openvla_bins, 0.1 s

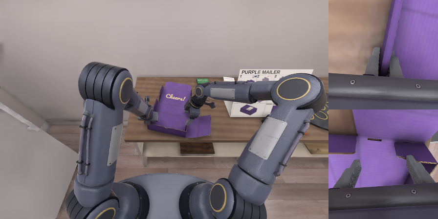R 134 46 772, -23 60 76, -2 78 -62, 80. L -84 64 816, 6 27 96, 99 8 -9, 12. Base. Head 0 52. Camera 1512, 0 -61 -79

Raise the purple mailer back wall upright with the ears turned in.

128 128 128 128 128 128 188 128 128 127 129 128 127 0 128 128 128 128 128
